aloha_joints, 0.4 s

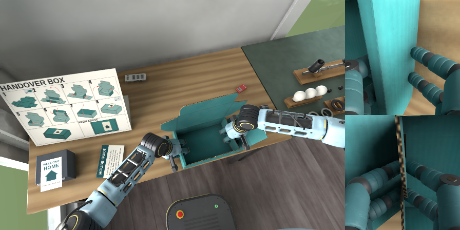R joints 51 34 -87 89 56 -71 -34, 431 -136 813, 3 -1 -100, -7 100 -1, 0, tips 19 -5 130, 19 10 131, -19 7 125, -19 -7 125. L joints 27 40 -61 94 63 -55 -45, 411 97 812, 6 -45 -89, -8 89 -45, 15, tips 19 17 129, 19 -14 129, -19 -14 129, -19 14 128. Torso joints 805. Base. Camera 221 182 1607, 41 -10 -91, -19 -98 2
[0.476, 0.703, -1.069, 1.640, 1.099, -0.965, -0.788, 0.14, 0.019, 0.017, 0.129, 0.019, -0.014, 0.129, -0.019, -0.014, 0.129, -0.019, 0.014, 0.128, 0.894, 0.599, -1.512, 1.557, 0.972, -1.246, -0.596, 0.00, 0.019, -0.005, 0.130, 0.019, 0.010, 0.131, -0.019, 0.007, 0.125, -0.019, -0.007, 0.125, 0.805, 0.000, 0.000, 0.000]

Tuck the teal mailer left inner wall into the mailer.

[0.448, 0.681, -1.062, 1.552, 1.170, -0.892, -0.899, 0.18, 0.019, 0.020, 0.130, 0.019, -0.016, 0.129, -0.019, -0.013, 0.129, -0.019, 0.015, 0.129, 0.892, 0.590, -1.513, 1.537, 0.978, -1.244, -0.606, 0.00, 0.020, -0.001, 0.128, 0.019, 0.005, 0.129, -0.019, -0.006, 0.118, -0.019, 0.006, 0.118, 0.805, 0.000, 0.000, 0.000]
